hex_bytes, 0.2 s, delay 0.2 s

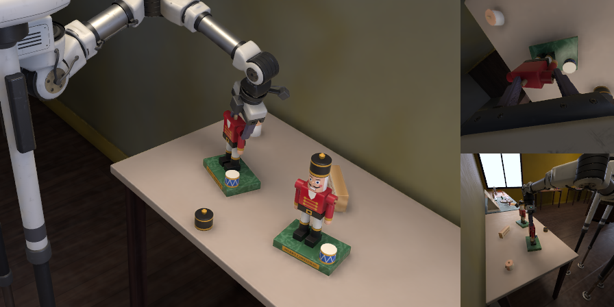R 79 901 1471, -16 92 35, 40 38 -83, 66. Base. Camera 1080, 3 56 83, 100 -6 0

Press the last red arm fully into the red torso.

80C7F37CE80C80E8027CA800800800
